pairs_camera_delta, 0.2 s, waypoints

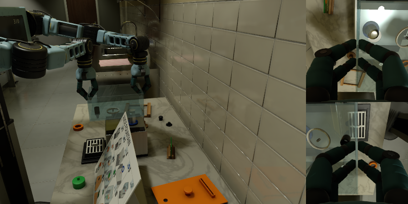R -289 -28 1047, 1 93 37, -98 8 -17, 0, tips 19 -7 130, 19 6 130, -19 6 130, -19 -7 130. L -56 -48 1087, 1 92 39, -98 9 -18, 0, tips 19 7 129, 19 -6 130, -19 -7 130, -19 7 130. Base. Camera 1423, -1 -93 -38

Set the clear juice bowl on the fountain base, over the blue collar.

R: position x=+0 y=+16 z=+5 rotation rx=+0.0 ry=+0.1 rz=-0.1 grip=+1 thumb thumb_x=+0 thumb_y=+17 thumb_z=-9 index index_x=+0 index_y=-28 index_z=-18 middle middle_x=+0 middle_y=-28 middle_z=-18 ring ring_x=+0 ring_y=+28 ring_z=-19 | L: position x=+0 y=+15 z=+5 rotation rx=-0.1 ry=+0.2 rz=-0.2 thumb thumb_x=+0 thumb_y=-18 thumb_z=-10 index index_x=+0 index_y=+29 index_z=-21 middle middle_x=+0 middle_y=+22 middle_z=-13 ring ring_x=+0 ring_y=-29 ring_z=-19 | base forward=+0 left=+0 turn_left=+0.0
